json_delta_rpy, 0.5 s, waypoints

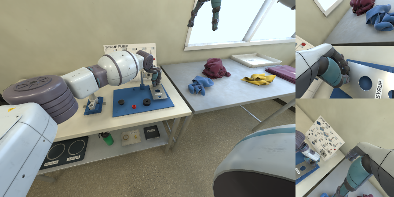R 601 -620 411, 0 0 -100, 100 0 0, 119, tips 21 -14 152, 30 130 154, 6 130 155. L 730 -444 40, -1 0 -100, -42 91 0, 11, tips 21 -41 153, 35 -73 155, 9 -73 154. Base. Camera 221 -45 478, 62 -40 -68, -54 -84 0

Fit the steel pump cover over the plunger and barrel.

{"right": {"position": {"x": -0.3, "y": 0.0, "z": 0.5}, "thumb": {"thumb_x": 0.0, "thumb_y": 0.1, "thumb_z": 0.0}}, "left": {"position": {"x": 0.0, "y": 1.4, "z": 52.6}, "rotation": {"roll": 0.6, "pitch": -0.3, "yaw": -0.1}, "grip": 0.00, "thumb": {"thumb_x": 2.8, "thumb_y": -21.9, "thumb_z": -7.9}, "index": {"index_x": -3.2, "index_y": 13.7, "index_z": -5.0}, "middle": {"middle_x": 0.0, "middle_y": 7.0, "middle_z": -3.0}}, "base": {"forward": 0.5, "left": 0.3, "turn_left": 0.0}}
